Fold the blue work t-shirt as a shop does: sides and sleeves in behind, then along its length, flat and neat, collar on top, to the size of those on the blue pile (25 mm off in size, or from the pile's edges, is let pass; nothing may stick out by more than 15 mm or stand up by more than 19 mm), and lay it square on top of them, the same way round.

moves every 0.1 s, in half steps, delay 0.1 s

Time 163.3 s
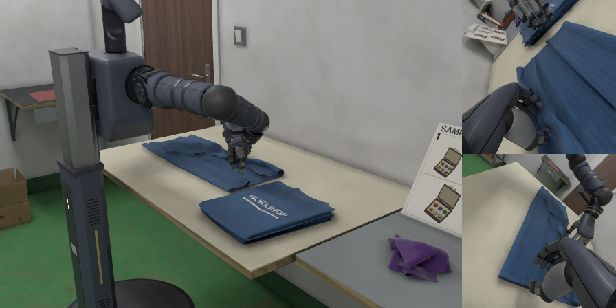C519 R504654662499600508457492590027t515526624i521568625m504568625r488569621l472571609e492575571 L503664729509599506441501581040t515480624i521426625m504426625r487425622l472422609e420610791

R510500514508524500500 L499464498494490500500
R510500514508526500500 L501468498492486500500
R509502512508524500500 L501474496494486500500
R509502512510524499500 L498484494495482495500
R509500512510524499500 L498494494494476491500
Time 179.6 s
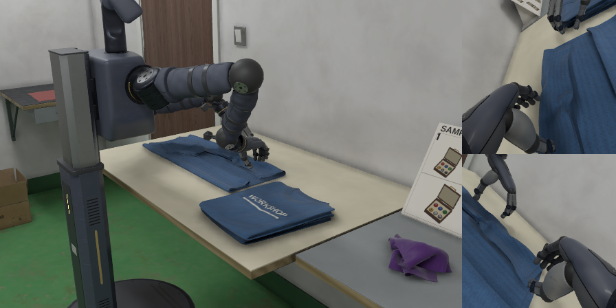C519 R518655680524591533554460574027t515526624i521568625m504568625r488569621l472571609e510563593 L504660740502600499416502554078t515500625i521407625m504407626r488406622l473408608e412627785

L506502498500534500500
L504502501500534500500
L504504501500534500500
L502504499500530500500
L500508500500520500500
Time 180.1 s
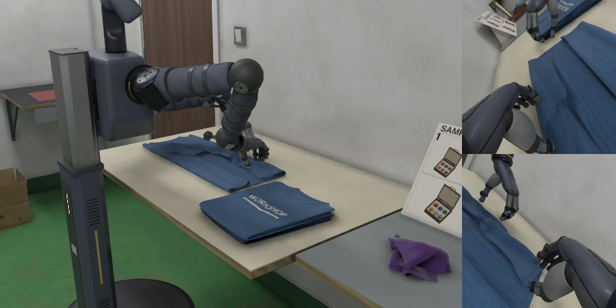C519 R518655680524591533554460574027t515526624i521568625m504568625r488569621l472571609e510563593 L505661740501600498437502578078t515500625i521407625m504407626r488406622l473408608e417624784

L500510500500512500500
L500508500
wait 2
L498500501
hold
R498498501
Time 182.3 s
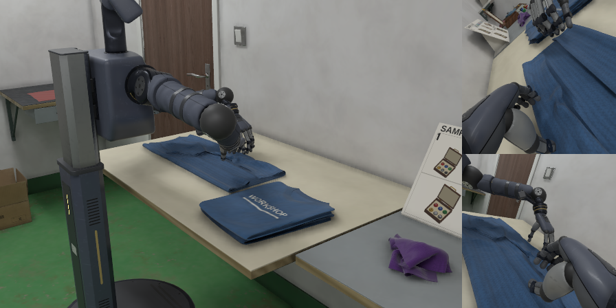C519 R489650690478583551524454586027t515526624i521568625m504568625r488569621l472571609e490593571 L505662740501600498442502581078t515500625i521407625m504407626r488406622l473408608e418624783

R430506538497460503500e501586527
R431508537493460498500e509582539
R437508536492460494500e514578550
R443510534491460490500e520570559
R451510532488462485500e527558567
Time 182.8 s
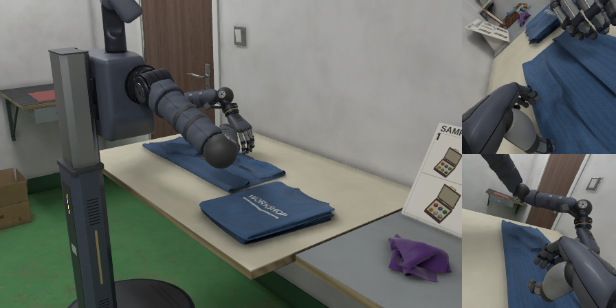C519 R470653700464587534488459591027t515526624i521568625m504568625r488569621l472571609e493616583 L505662740501600498442502581078t515500625i521407625m504407626r488406622l473408608e418624783

R460510529486464481500e532546572
R469510525486468479500e532536572
R479508522485472475500e530528573
R487506520487478475500e530518571
R493504519487482475500e528510565
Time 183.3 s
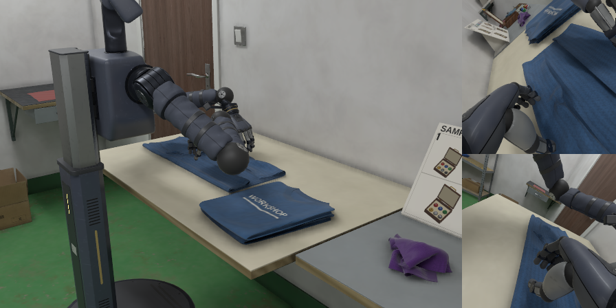C519 R463656706478597512455478587027t515526624i521568625m504568625r488569621l472571609e502625603 L505662740501600498442502581078t515500625i521407625m504407626r488406622l473408608e418624783

R497502518489484476500e525506562
R500500516492486477500e521502552
R503500512493490481500e516500543
R504498507494494485500e511498534
R504498505495496489500e509498525
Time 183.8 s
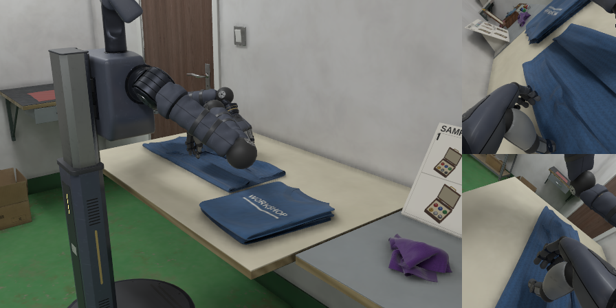C519 R464656709496600502443496582027t515526624i521568625m504568625r488569621l472571609e507626616 L505662740501600498442502581078t515500625i521407625m504407626r488406622l473408608e418624783

R501498504
hold
hold
R499512498t500495500i500505500m500505500r500505500l500505500 L502506499
R499524496t500486500i500514500m500514500r500512500l501512500 L502512499
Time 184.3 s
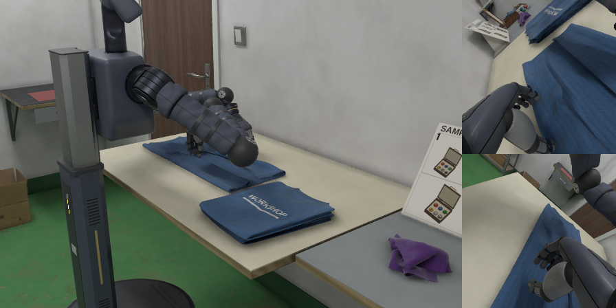C519 R464657709499600501442498581029t515525624i521569625m504569625r488569621l472572609e507626618 L505663740501600498442502581078t515500625i521407625m504407626r488406622l473408608e418624783

R501528496t500482501i500517501m500515501r500513501l501514500 L501514498
R501526496t500486500m500513500r500513500l501510500 L501512498
R499524496499500498500m500507500r500508500 L502510499
R499522498l500502500 L502510499
R499518498r500502500l500502500 L500510500
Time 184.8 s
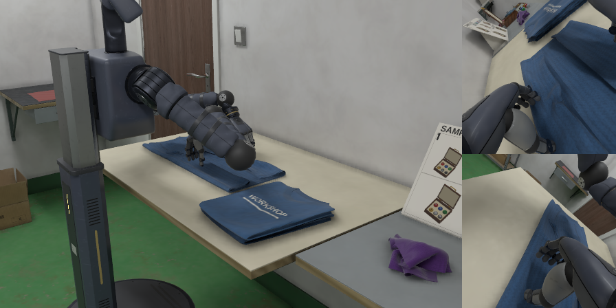C519 R464664709499600501442499581063t515508624i522586626m504586625r488586622l473586609e505628615 L506666739501600498442502581078t515500625i521407625m504407626r488406622l473408608e418625782

R501514498l500503500 L500508500501500498500
R500512500 L500508500
R500512500 L499508498
R500512500 L500508500
R500510500 L500506500
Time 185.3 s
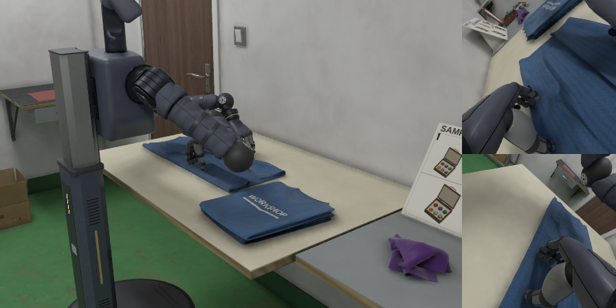C519 R464668708499600501442499581064t515507624i522586626m504586625r488587622l473589609e504628614 L506668739502600499442502581078t515500625i521407625m504407626r488406622l473408608e417626781

R500508500l499501500 L500506500
R500506500
Lm500499499
Ri499501499 L500502500
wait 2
Rt500500501
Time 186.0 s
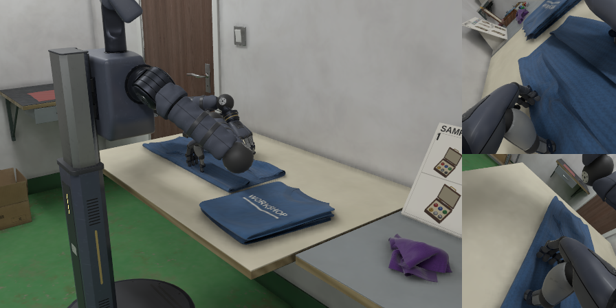C519 R464669708499600501442499581064t515507624i521586625m504586625r488587622l472589609e504629614 L506669739502600499442502581078t515500625i521407625m504406625r488406622l473408608e417627781

L500502500
R500502500 L500504500
R500504500 Lt501500499
Rm501501500
Rt500499499i500498500m501500500r500498500l501498500 Lm500500501
Rt500503500i500496501m500498500r500494500l501493500 Lt501500500
R498502499t501506500i500494501m500497500
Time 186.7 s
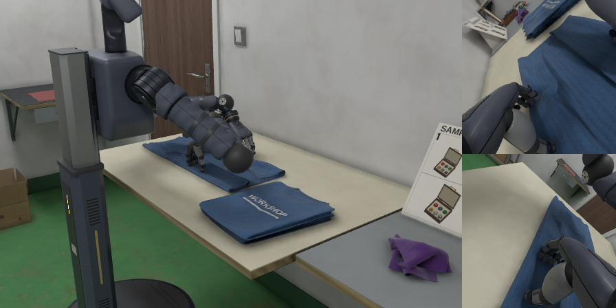C519 R464669708499600501442499581063t515507624i521585625m504586625r488585622l473586610e504629614 L506670739502600499442502581079t515500624i521407625m504406625r488406622l473408608e417627781

R497502497i500495500r500494500l500495500 L500504500
R495504497t500503500i500497500l500497500
R495504495t500502500m500498500r500496500l500497500 Lt501499501
R493504496i500499500m500498500r500497500l500497500 L500502500
R492504494t501501500r500497500
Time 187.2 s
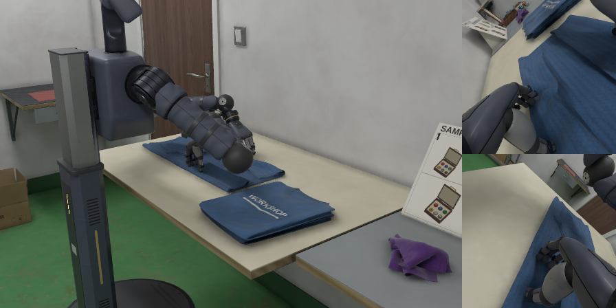C519 R463669708500600501442499581056t514511625i521581626m504582625r488577622l473579609e503629614 L506669739502600499442502581079t515500624i521407625m504407626r488406622l473408608e417627781

R490504492l500498500 L500504500
R490504492m500499500r500498500
R492504494i500499500m500499500
Rl500499500
Rm500499500
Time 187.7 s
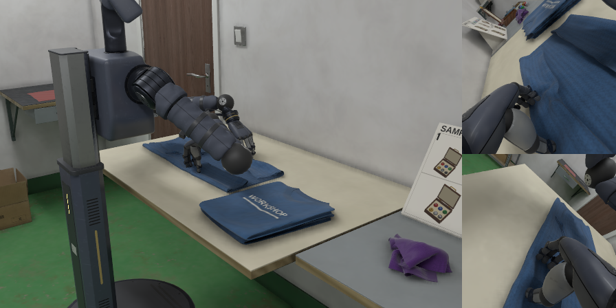C519 R462669706500600501442499581054t513511624i520580625m504581625r488575622l473577609e503629613 L506669739502600499442502581078t515500625i521407625m504407626r488406622l473408608e417627781

Rl500499500
Rr500499500
R498498499 L498498501i500501500
R498488499 L498488501t500499500
R498478499m500499500 L500478500
R500474500i501499500l500499500 L500474500
R505474496t500498500i501505500m500504500r500510500l500509500 L503474497t500501500i500499500
R516474491t500496500i500507500m500506500r500511500l500510500 L510472491
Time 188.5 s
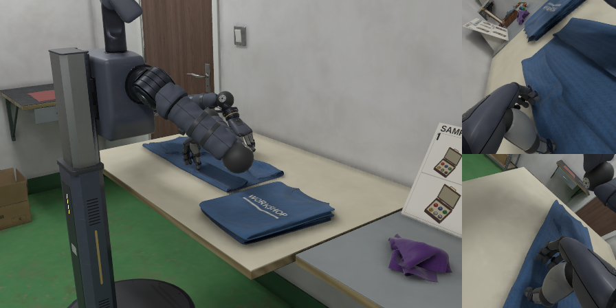C519 R461665706499600501442499581053t515511625i521579625m504580625r488574622l473576609e505627613 L506665739502600499442502581077t515499625i521407625m504406626r488406622l473408608e418625782

R529476484m500506500r500511500 L521472484
R541478476 L527478478
R546484473500496500500i500501500l500502500 L529486476500498500500
R551492474501490502500 L531490477500490500500
R553496473501484502500l500502500 L531494477498486501500
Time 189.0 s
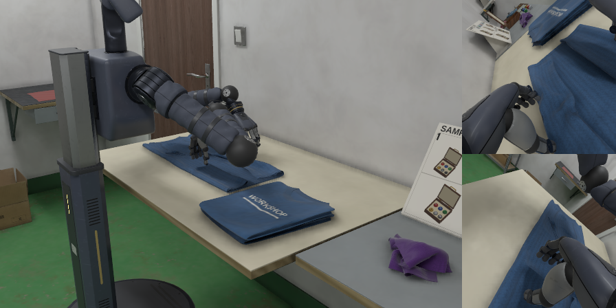C519 R471659700499600501440498580064t515508625i521586625m504586625r488586622l472588609e507619605 L512659734502600499440502580079t515500625i521406625m504406626r488406622l473408608e425622778

R559498472502484499500 L532498475498484501500
R564498468500484500500 L536498472500484500500
R570498466501484502500 L540498471500484500500
R575500465501484502500 L542498470500484500500
R579500462500484500500 L543498468500484500500
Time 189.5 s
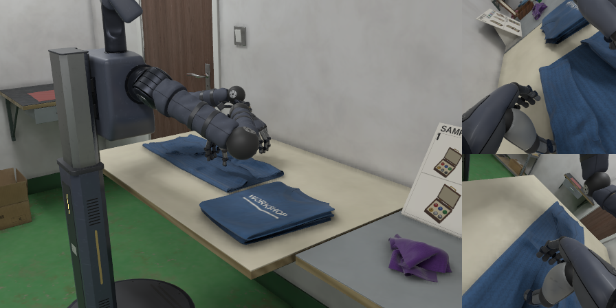C519 R489658692497600502428497570064t515507625i521586625m504586625r488586622l472589609e507611597 L522658727501600498429502570079t515500625i521406625m504406626r488406622l473408608e433621771

R562500469500488500500 L534500474500488500500
R529500486 L515500488
hold
hold
hold
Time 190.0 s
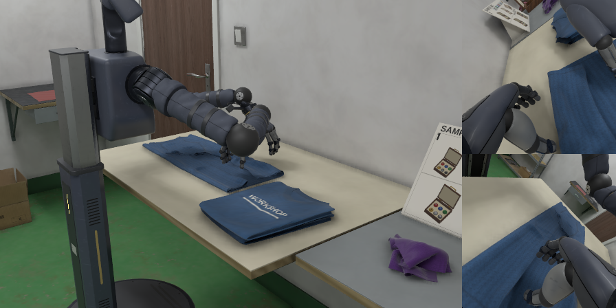C519 R500658687497600502424496565064t515507625i521586625m504586625r488586622l472589609e507609596 L528658722501600498424502565079t515500625i521406625m504406626r488406622l473408608e437620767

L500500500
B500500499
B500500489
B500500472
B500500455
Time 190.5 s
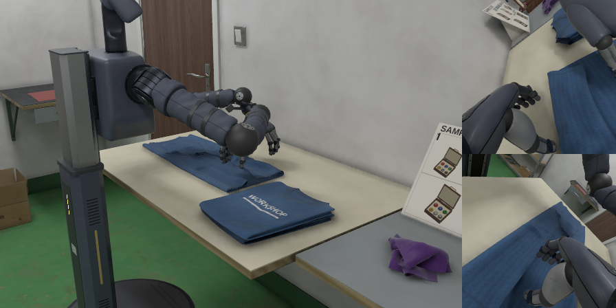C519 R500658685497600502425497566064t515507625i521586625m504586625r488586622l472589609e504609592 L529658720501600498426502567079t515500625i521406625m504406626r488406622l473408608e440620765

R501500496 L502500493 B500500444
R501500496 B500500442
B500500447
B500500460
B500500478
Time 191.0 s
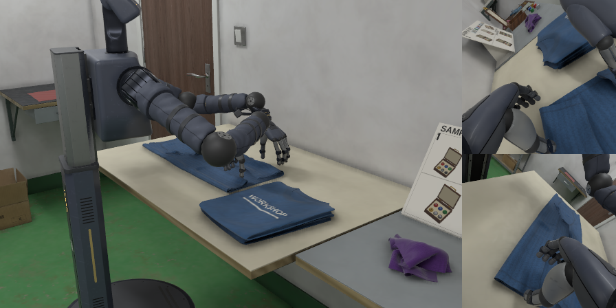C519 R500658663498600503440496580064t515507625i521586625m504586625r488586622l472589609e486609571 L536658691500600498441502580079t515500625i521406625m504406626r488406622l473408608e458620754

L499500504
R499500504 L500500506
hold
hold
hold
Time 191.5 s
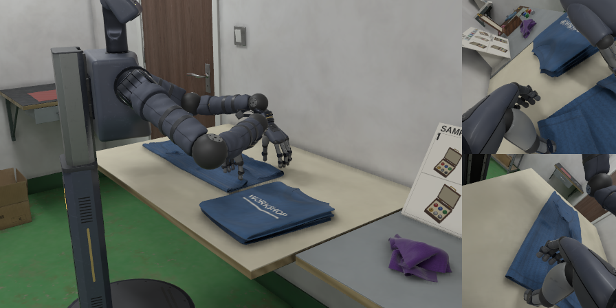C519 R500658661498600503442496581064t515507625i521586625m504586625r488586622l472589609e485609571 L536658689500600498442502582079t515500625i521406625m504406626r488406622l473408608e459620754

R499504502t500504500i500496500m500496500r500496500l500498500 L499504502t500497500i500505500m500504500r500503500l500505501
R496508507t500511500i500488500m500488500r500488500l500490500 L498508507t500489500i500512500m500512500r500511500l500513501
R496510507t500511500l500490500 L498512507t500489500i500512500r500511500
R495510505t500502500i500499500m500499500r500495500l500494499 L498512507502500499500t500489500i500512500m500512500r500511500l499507499
R495510505t501508499i500497500m500499500r500497500l500496500 L497510505t500490500i500506500r500511500l499500499
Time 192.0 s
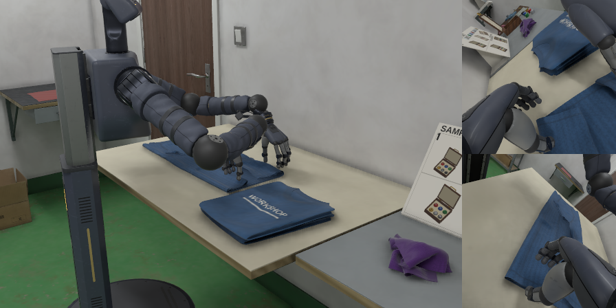C519 R499660662498600503442496581044t515517625i521576626m504576625r488576622l473579610e485610571 L536660690500600498442502582058t515491625i521418625m504417626r488416622l473421610e458621754

R497510505t500499500i500499500l500498500 L497510505t500491500i500505500m500506500r500505500l499502500
R497512505t501506499i500493499m500496500 L497512505t500498500i500504500m500505500r500505500l500502500
R497512505t500501500i500498500 L499512504500498500500t500497500i500504500
R499510502t500505500i500497500m500499500 L499510502502498499500t500498499i500502500m500502499
R498510501t500511498i500495499m500498499 L498510501t500491498i500504499m500503499
